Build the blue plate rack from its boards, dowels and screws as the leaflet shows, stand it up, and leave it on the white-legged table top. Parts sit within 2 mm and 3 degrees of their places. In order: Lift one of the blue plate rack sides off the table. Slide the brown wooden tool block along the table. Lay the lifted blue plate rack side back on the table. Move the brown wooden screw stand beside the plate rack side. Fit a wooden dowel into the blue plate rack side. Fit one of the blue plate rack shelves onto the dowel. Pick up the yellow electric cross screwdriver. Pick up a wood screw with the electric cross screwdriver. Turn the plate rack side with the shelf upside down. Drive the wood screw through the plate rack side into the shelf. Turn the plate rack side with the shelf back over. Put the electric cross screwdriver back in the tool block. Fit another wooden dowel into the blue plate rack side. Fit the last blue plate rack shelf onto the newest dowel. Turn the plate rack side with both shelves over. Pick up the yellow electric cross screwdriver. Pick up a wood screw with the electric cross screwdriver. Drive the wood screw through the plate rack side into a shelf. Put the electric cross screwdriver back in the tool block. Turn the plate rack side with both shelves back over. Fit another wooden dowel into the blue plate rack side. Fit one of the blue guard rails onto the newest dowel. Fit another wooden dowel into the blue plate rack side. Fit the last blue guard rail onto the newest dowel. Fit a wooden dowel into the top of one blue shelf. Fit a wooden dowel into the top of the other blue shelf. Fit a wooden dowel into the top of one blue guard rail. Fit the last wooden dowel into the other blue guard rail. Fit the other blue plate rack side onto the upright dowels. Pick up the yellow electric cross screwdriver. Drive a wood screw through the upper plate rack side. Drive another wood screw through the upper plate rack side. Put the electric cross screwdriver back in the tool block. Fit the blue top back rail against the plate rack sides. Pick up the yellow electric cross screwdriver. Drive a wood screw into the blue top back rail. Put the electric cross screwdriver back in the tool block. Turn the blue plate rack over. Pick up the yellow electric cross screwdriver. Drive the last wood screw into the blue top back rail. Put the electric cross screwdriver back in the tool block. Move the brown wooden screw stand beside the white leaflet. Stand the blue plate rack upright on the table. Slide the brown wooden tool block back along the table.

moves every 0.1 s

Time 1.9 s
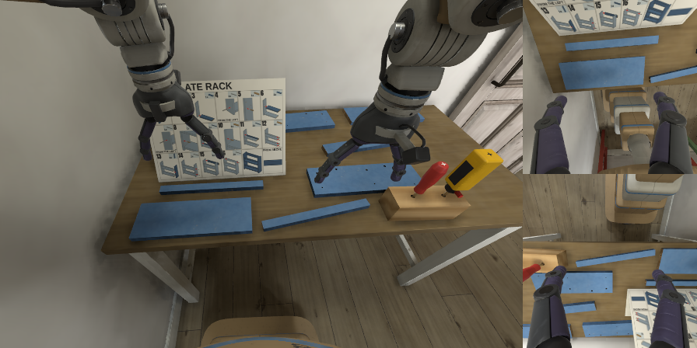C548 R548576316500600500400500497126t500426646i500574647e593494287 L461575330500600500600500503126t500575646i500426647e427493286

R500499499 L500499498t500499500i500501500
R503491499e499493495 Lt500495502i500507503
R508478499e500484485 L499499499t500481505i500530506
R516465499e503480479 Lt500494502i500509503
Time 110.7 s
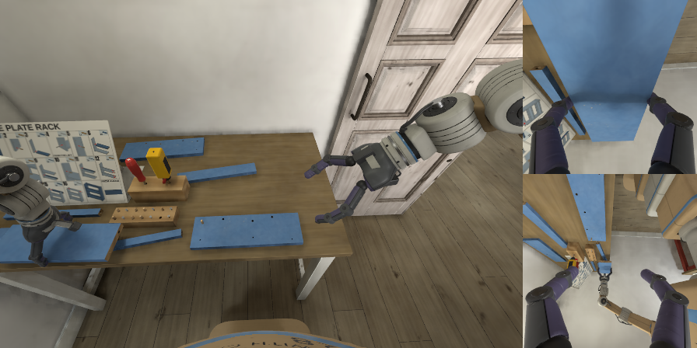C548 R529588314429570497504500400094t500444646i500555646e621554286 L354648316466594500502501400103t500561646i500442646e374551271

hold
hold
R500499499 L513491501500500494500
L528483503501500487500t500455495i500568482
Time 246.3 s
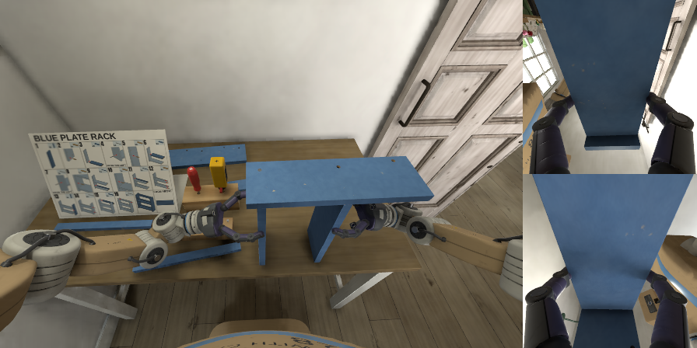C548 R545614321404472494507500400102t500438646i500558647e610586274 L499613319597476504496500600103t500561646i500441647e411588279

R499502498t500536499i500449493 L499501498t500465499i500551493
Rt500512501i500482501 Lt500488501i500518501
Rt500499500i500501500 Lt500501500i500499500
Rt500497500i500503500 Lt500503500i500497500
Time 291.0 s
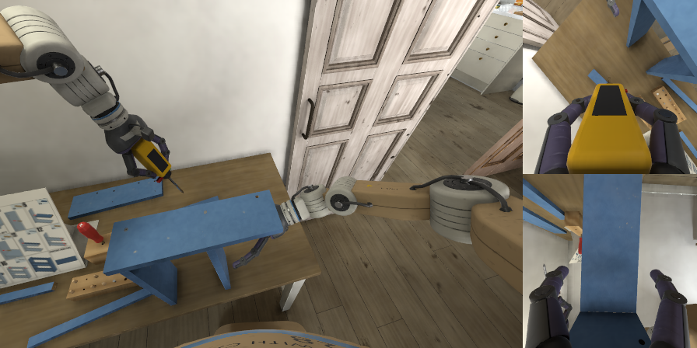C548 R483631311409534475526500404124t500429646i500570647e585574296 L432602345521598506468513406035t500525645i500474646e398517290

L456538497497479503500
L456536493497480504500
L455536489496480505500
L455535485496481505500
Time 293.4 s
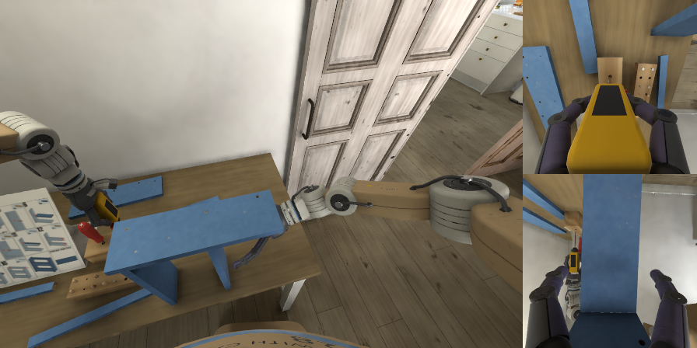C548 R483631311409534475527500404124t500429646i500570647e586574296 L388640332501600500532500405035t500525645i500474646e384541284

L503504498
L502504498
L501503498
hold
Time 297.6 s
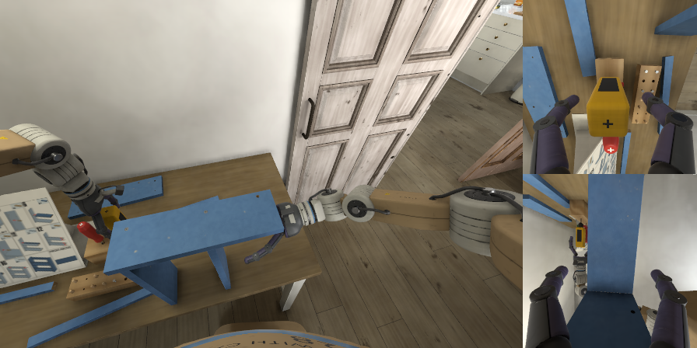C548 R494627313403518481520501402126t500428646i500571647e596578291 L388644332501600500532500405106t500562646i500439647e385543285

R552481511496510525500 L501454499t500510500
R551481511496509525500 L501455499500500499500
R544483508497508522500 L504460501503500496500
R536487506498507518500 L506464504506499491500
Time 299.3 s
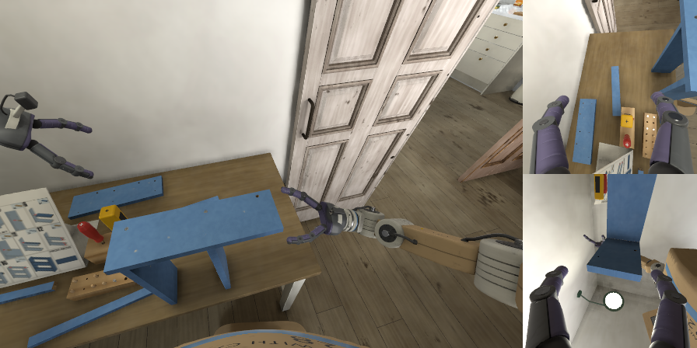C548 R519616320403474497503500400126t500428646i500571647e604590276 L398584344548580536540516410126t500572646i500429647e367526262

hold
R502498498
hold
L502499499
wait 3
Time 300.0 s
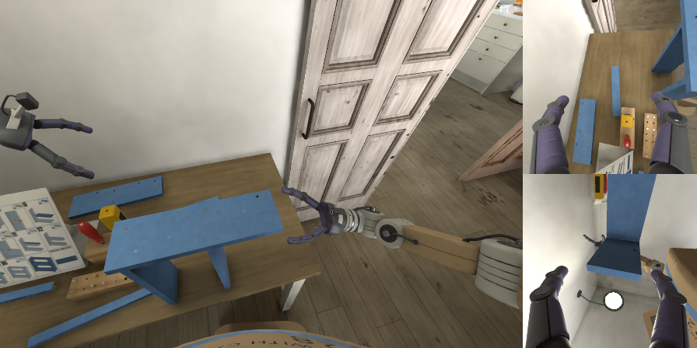C548 R519616320403474497503500400126t500428646i500571647e604589275 L399584344548580536540516410126t500572646i500429647e367526262

R501501499 L501500498
R501507499e498508501 L501506498e501516505
R501514498e500516501 L501514499e502530508
R501521499e499522501 L501522498e502537508
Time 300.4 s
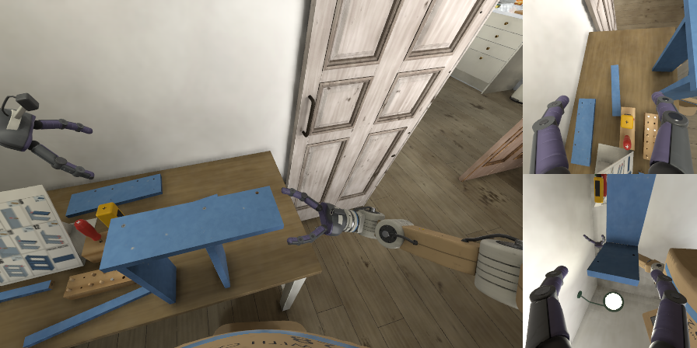C548 R519617320403474497503500400126t500428646i500571647e604588276 L398584344548580536540516410126t500572646i500429647e367528263

R501525499e495524501 L502525499e502537507
R501525499e494524501 L501525498e502534507
R501522499e497522501 L501521498e503530506
R501520498e499521501 L502519498e503529507
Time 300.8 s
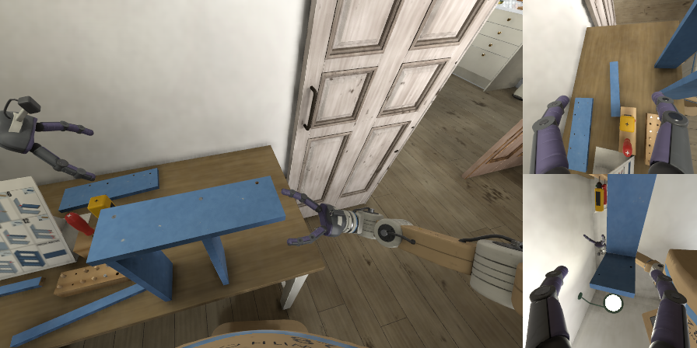C548 R519618320403474497503500400126t500428646i500571647e603590275 L398586344548580536540516410126t500572646i500429647e368535265

R501519498e499521501 L502519498e504529507
R501518499e500520501 L502518499e504528507
R501513499e504518501 L501512499e504523507
hold
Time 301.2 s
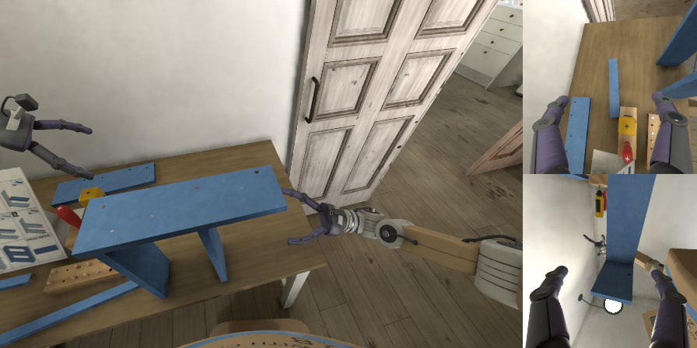C548 R519617320403474497503500400126t500428646i500571647e604590275 L398585343548580536540516410126t500572646i500429647e369538266

L502499498
hold
hold
L501499499
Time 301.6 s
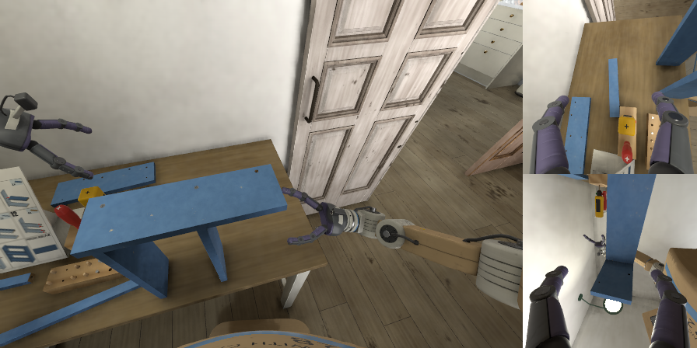C548 R519616320403474497503500400126t500428646i500571647e604589275 L398584343548580536540516410126t500572646i500429647e369537266

B500500501
B497505511
B493514527
B488523543
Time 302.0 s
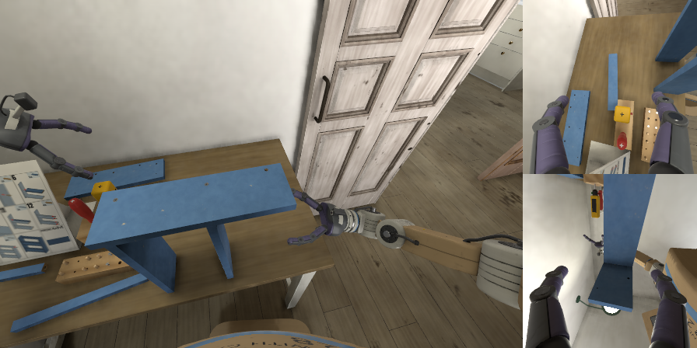C548 R519616319404474497503500400126t500428646i500571647e605589273 L398584343548580536540516410126t500572646i500429647e369537268

B485528554
B485529556
B487525549
B490519536
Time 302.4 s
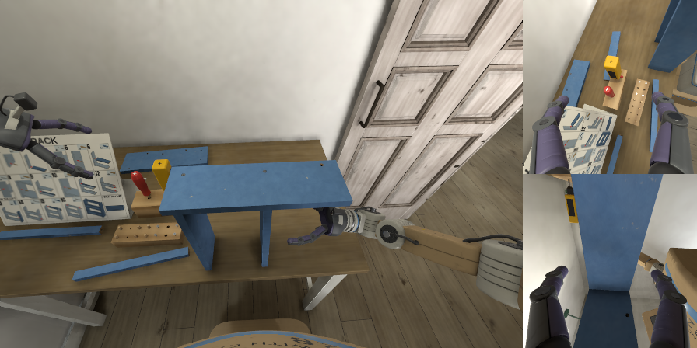C548 R520616320403475497503500400126t500428646i500571647e608590275 L399584344549580536540516410126t500572646i500429647e371537269

B495509517
hold
hold
hold
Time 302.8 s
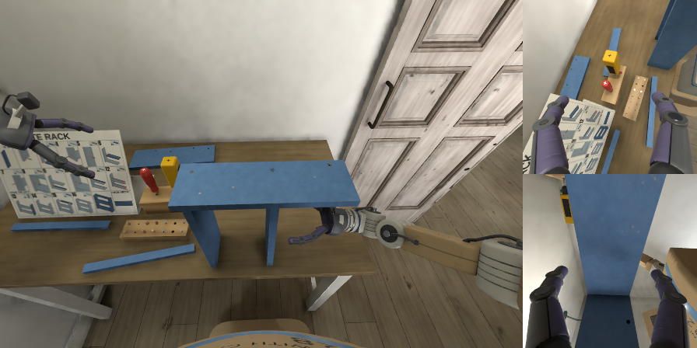C548 R520616320403474497503500400126t500428646i500571647e604590275 L399584344548580536540516410126t500572646i500429647e368537267

hold
hold
hold
hold
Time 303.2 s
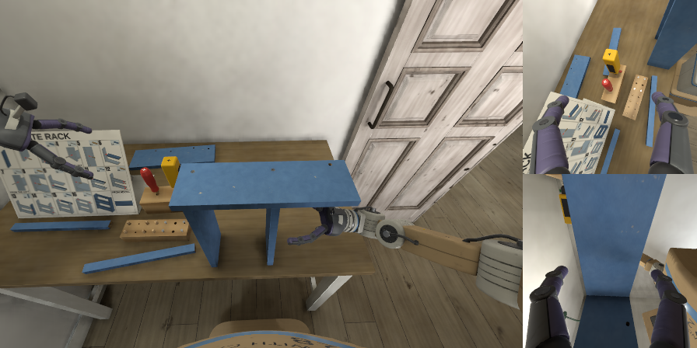C548 R519616320403474497503500400126t500428646i500571647e605589275 L398584344548580536540516410126t500572646i500429647e369537266

R503499499 L508502496506509500500
R503500499 L513506493512519500500e495501490
L517510490517526499500e493502487
Re497501501 L520511488522530498500e494509487
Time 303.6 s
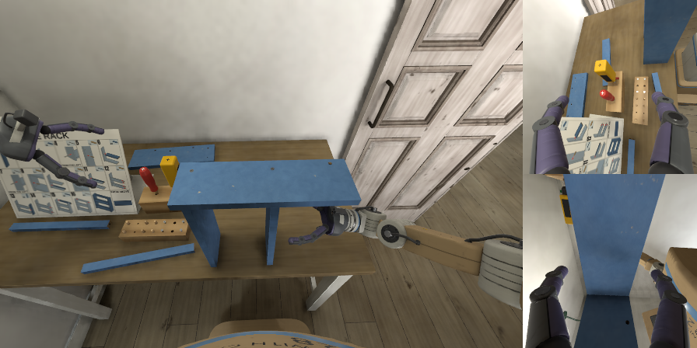C548 R520616320403474497503500400126t500428646i500571647e605589275 L404587341559573534512534407126t500572646i500429647e366537262

R502498499 L521512488525530498500e495514489
L522513488527530498500e497514491
L522514488528529497500
L522513488530527497500
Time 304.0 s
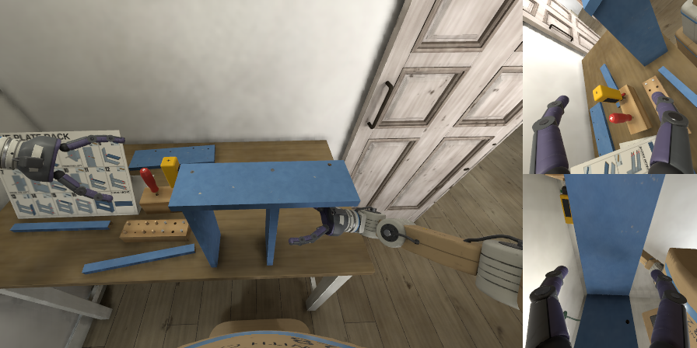C548 R520617320403474497503500400126t500428646i500571647e604590275 L414593336576557531477568431126t500572646i500429647e365544258

L522513488531524497500
L522513488532523496500
L522512489532521496500
L523513489534520495500
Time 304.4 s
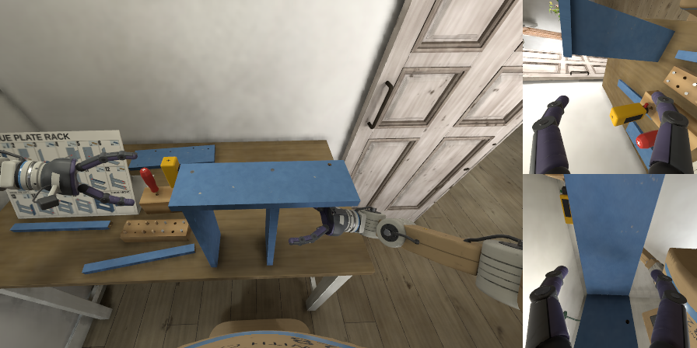C548 R520617320403474497503500400126t500428646i500571647e605590275 L424599332589538526466592481126t500572646i500429647e364550256

L523514489535518495500
L522513489535515495500
L523513488537514494500
L522513488537512493500
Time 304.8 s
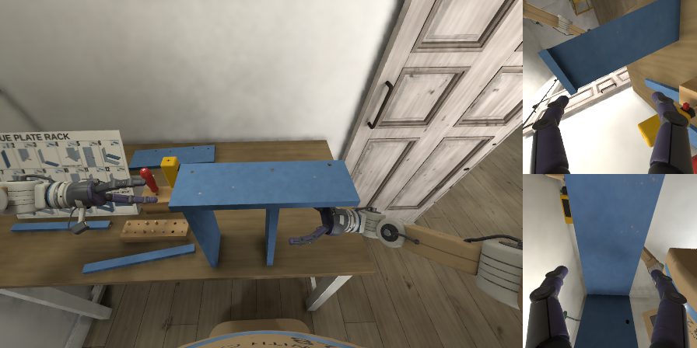C548 R520617320403474497503500400126t500428646i500571647e604590275 L433605327596518519476589538126t500572646i500429647e367558257

L523514489538510492500
L524514489539509492500
L523513489538506492500
L523513489537504491500
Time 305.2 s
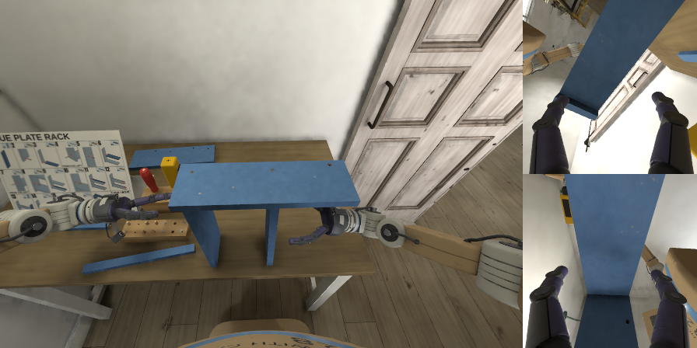C548 R520617320403474497503500400126t500428646i500571647e604590275 L441610323599499512490561579126t500572646i500429647e374570261

L523514488538502490500
L523513488538501489500
L521511490533499490500
L517509492525498492500
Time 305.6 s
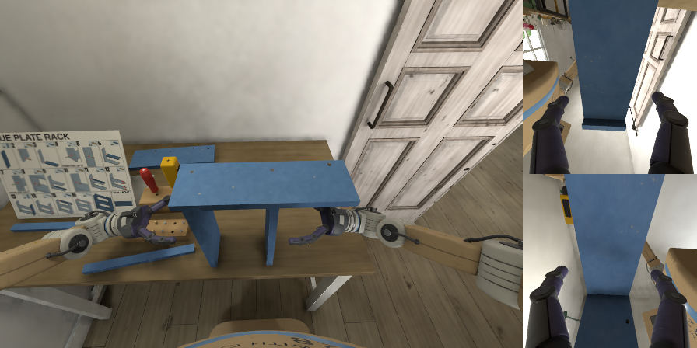C548 R520617320403474497503500400126t500428646i500571647e604590275 L450615319598479505498512599126t500572646i500429647e385583264

L510504495514499495500
L503500498
hold
hold
hold
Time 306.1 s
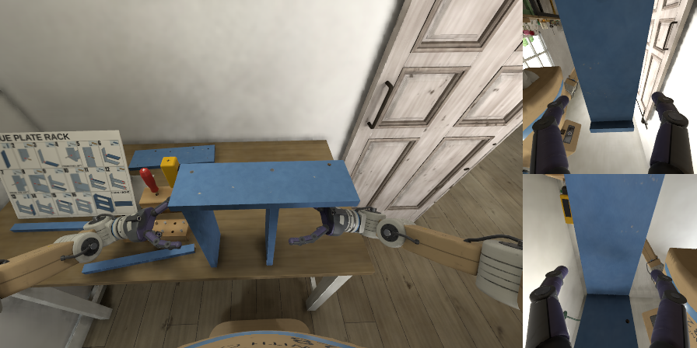C548 R520617320403474497503500400126t500428646i500571647e604590275 L453617318597475503497500600126t500572646i500429647e390587265

hold
R499499499 L500498499
L499498499
hold
hold
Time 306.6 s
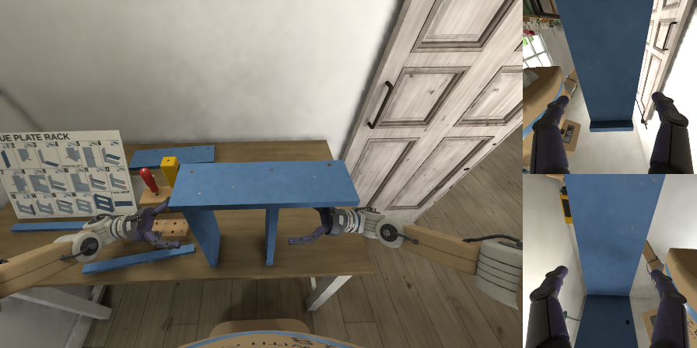C548 R520617320403474497503500400126t500428646i500571647e604590275 L452617318597475503497500600126t500572646i500429647e390587265

hold
R491495498 L509495499
R482492498 L518492499500500499500
R481492498 L519492499
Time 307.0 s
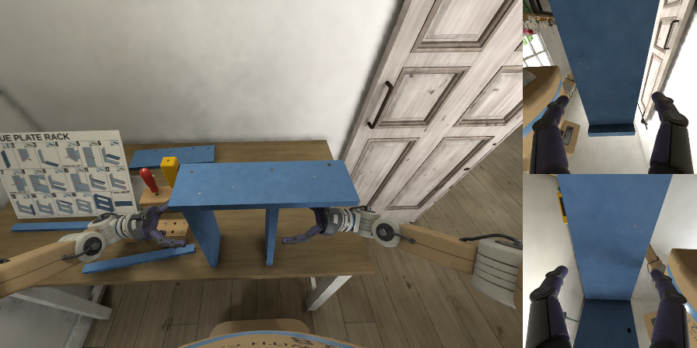C548 R516615320403474497503500400126t500428646i500571647e603590276 L456615318597474503497500600126t500572646i500429647e389587265

R483493498 L518494499
R486494499 L515495500
R489495499 L513495500501499500500
R493497498 L508496499
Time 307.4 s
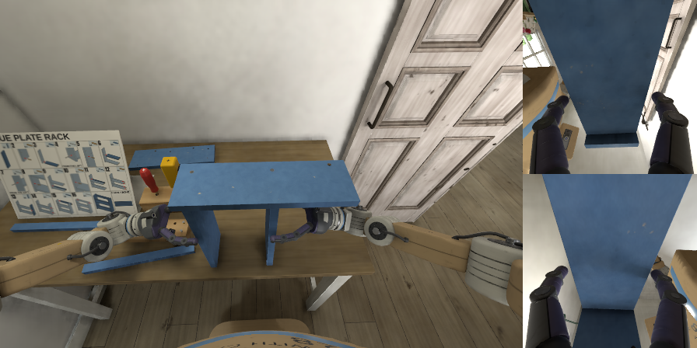C548 R509613319403474497503500400126t500428646i500571647e601590277 L463613318596473503497500600126t500572646i500429647e390587266

hold
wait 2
Rt500506500i500495500 Lt500495500i500505500
hold
Rt500505500i500496500 Lt500496500i500505500
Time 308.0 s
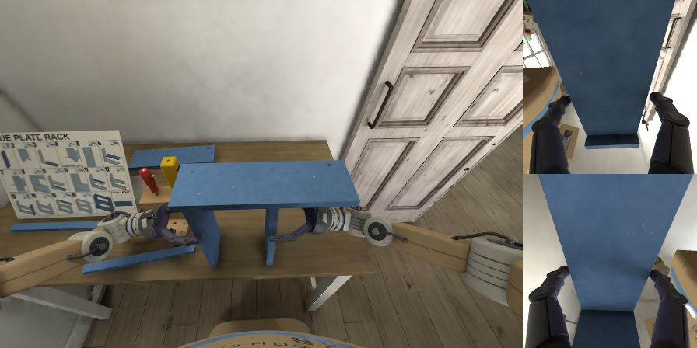C548 R509613319403474497503500400116t500434646i500567647e601590277 L463613318596474503496500600117t500567646i500434647e390586266

Rt500503500i500496500 Lt500497500i500504500
Ri500496500 Li500505500
Rt500502500i500496500 Lt500498500i500504500
Rt500503500i500496500 Lt500497500i500501500
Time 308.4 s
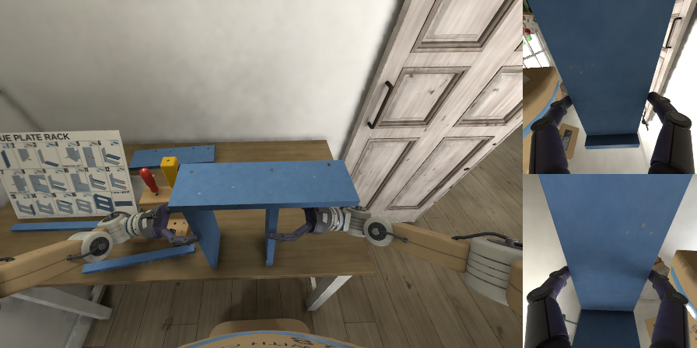C548 R509613319403474497503500400109t500436646i500562647e601590277 L463613318596474503496500600111t500565647i500437647e390586266

Rt500503500i500496500 Li500499500
Rt500499500i500499500 Lt500497499
Rt500516502i500475501 Lt500497499
Rt500533501i500450496 Lt500499500i500501500
Rt500546496i500434486 Lt500485502i500525502
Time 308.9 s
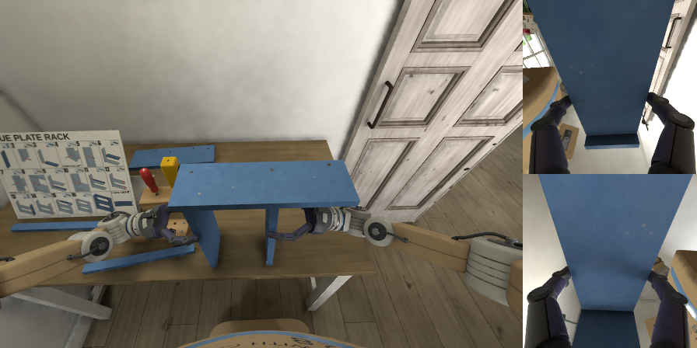C548 R509613319403474497503500400103t500439647i500559647e601590277 L463613318596474503496500600108t500561646i500437647e390586266

Lt500468501i500550497
Rt500547494i500434484 Lt500455496i500567487
hold
Lt500454494i500566485
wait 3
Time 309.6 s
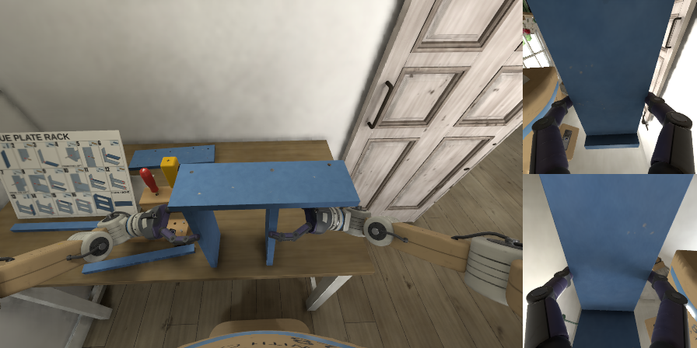C548 R509613319403474497503500400102t500440646i500559647e601590277 L463613318596474503496500600103t500559647i500440647e390586265

R500482499 L501482499
R500468499499500500500 L501468499499500500500
R500470501495500501500 L501472501495500500500
R500482502489500500500 L500485502490500500500
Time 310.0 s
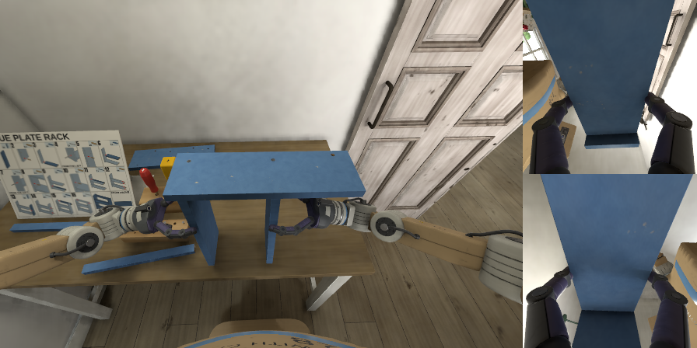C548 R509605320403474498503496400102t500440646i500559647e606588276 L463605318597474504496504600103t500559647i500440647e384582264

R499491504487500500500 L500491504487500499500
R499493506485500500500 L501494505485500499500
R499497507479500500500 L500498507479500499500
R499500509473500500500 L500501508473500499500
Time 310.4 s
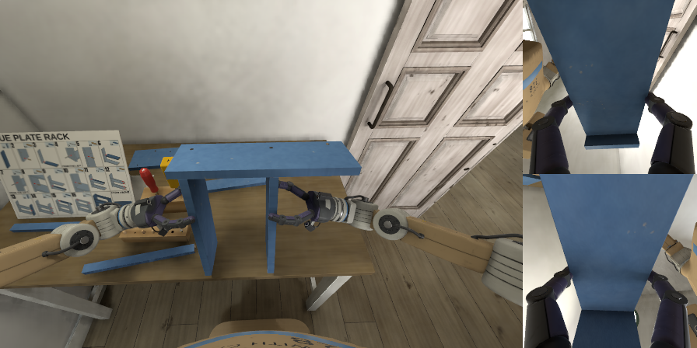C548 R508603323403475504503471404102t500440646i500559647e607589274 L463604321596475511497529596103t500559647i500440647e382581262

R499505509469500499500 L500504509469500499500
R499507510467500499500 L500508510467500499500
R499508509467500499500e498504497 L500509509467499499500
R500508508466501499500e499503499 L500508508467499499500
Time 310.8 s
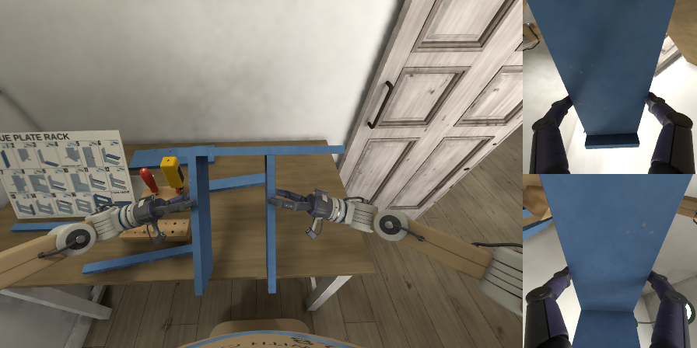C548 R508608328403482515502429430102t500439646i500559647e606591272 L462608326596482522497571570103t500559647i500440647e382583260

R499507506467500499500 L500507506467500499500
R499507505467500499500 L500508505467500499500e498496502
R500507504467500499500 L500508504467500499500
R500507502467500499500 L500507503467500499500
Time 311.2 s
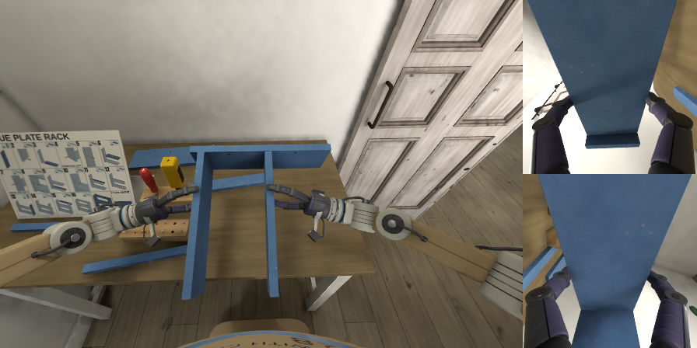C548 R508612331403493522501403474102t500439646i500558647e606592270 L462612329596493528499597526103t500560646i500441647e381582259

R500506501467500499500 L500507500467499499500
R500507499466500499500 L499507499467499499500
R500507497467500498500 L500507497467500499500
R500507495467500498500 L500507496466500499500
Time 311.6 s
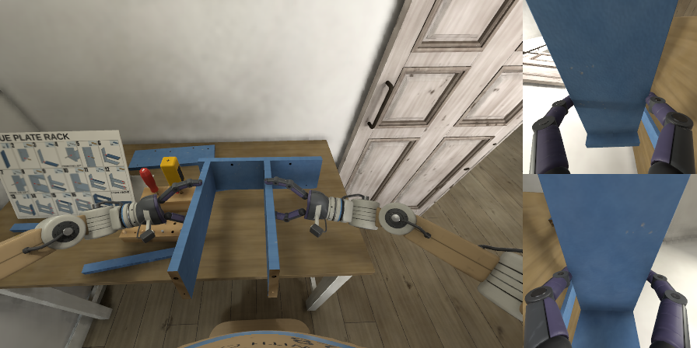C548 R507617331403506522499403524102t500439646i500558647e606592270 L462617330595507529500597476103t500560646i500441647e379580259

R500506494466500499500 L500506494466500499500
R500507492466499499500 L500506492466500499500
R501506491467499499500 L500506490467500498500
R501506489466500499500 L500507490467500498500
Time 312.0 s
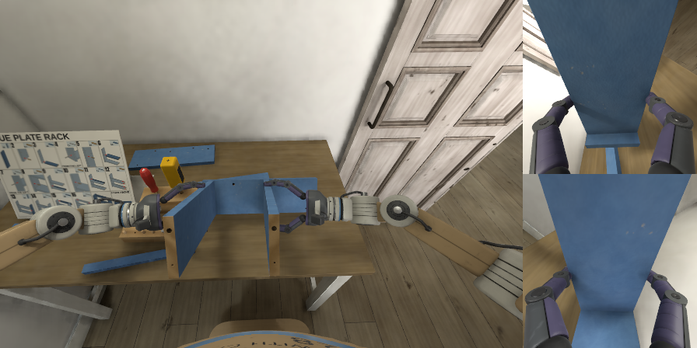C548 R507621328403517516498427569102t500439646i500558647e605592271 L462621327596518522502573431103t500560646i500441647e379579260

R500506488466500498500 L500507489466500499500
R500506488467499499500 L500506488467500499500
R501506488471499499500 L500506488471500499500
R501506488475500499500 L501506489474500499500
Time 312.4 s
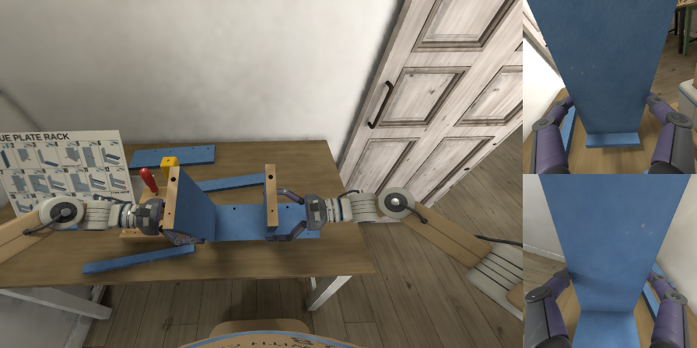C548 R507626323403525505497469595102t500439646i500558647e603592273 L461626322596525511503531405103t500560646i500441647e381579263

R501506491481500499500 L501506492480500499500
R501508493486499500500 L500508493486500499500
R500514494488499500500 L500516494489499500500
R500520494489499499500 L500521494489499500500
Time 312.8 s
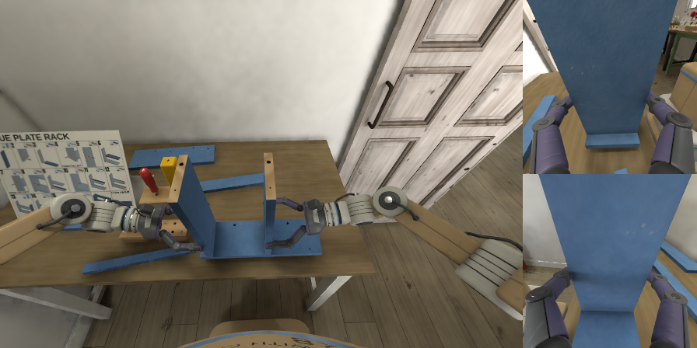C548 R507631320403526498497494600102t500439646i500558647e599592275 L461631319596526504503506400103t500560646i500441647e384580266

R501513495494500499500 L500514496
hold
L501498499500500500500
hold
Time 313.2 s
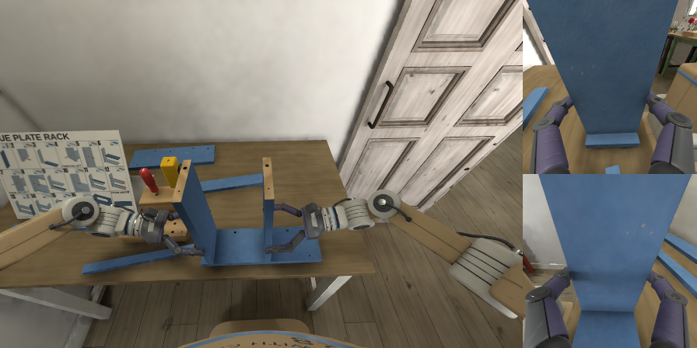C548 R507635319404526497497500600102t500439646i500558647e598593275 L461635318596526503503500400103t500560646i500441647e387581268

hold
R501502499500499501500 L500501499500499501500
R501505499500499502500 L500504499500499502500
R501506498 L501504499
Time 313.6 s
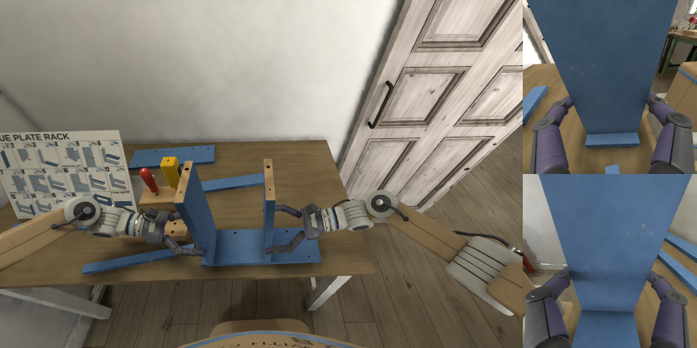C548 R507637320403525497497500600102t500439646i500558647e596593277 L461637318596528503503500400103t500560646i500441647e387581269

R501504498 L500503499
R501501498
hold
hold
R501499498t500524501i500464499 L501498499t500476500i500535499
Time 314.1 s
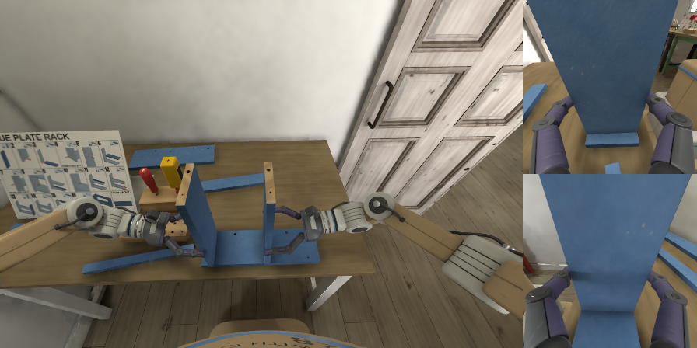C548 R507639320403525497497500600102t500439646i500558647e595593277 L461638318596528503503500400103t500560646i500441647e388582269

R501499498500500501500t500499500i500500501 Lt500499500i500500501
Rt500498500i500502500 Lt500502500i500498500
Rt500496500i500503500 Lt500503500i500496500
Rt500490499i500509500 Lt500510500i500490500
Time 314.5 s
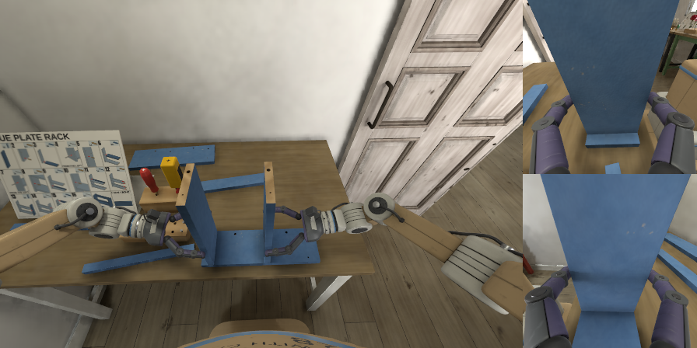C548 R507639320403524497497500600109t500436646i500562647e595593277 L461638318596528503503500400109t500564646i500438647e388582269

Rt500490500i500512500 Lt500511499i500489499
Rt500495500i500505500 Lt500506500i500495500
Rt500501501 Lt500500501
Lt500498501i500502500
Lt500498500i500501500
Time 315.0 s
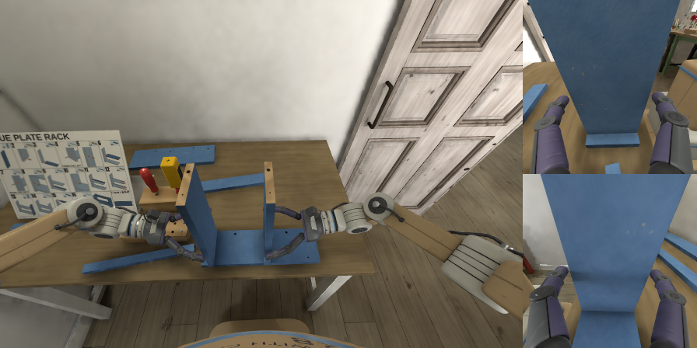C548 R507639320403524497497500600124t500429646i500570647e595593277 L461638318596528503503500400124t500571646i500430647e388582269

hold
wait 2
R512495499 L489495498
R524493500 L477492498
R529492499 L472490498
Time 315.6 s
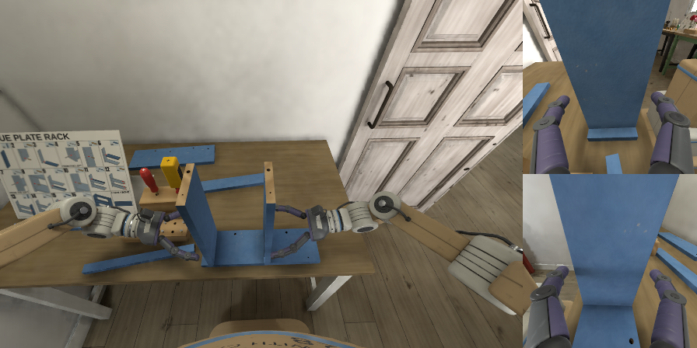C548 R512638320403524497497500600124t500429646i500570647e599592277 L456637318596528503504500400124t500571646i500430647e386580269

R526491499 L476491497
R516494499 L485493498
R506497499
hold
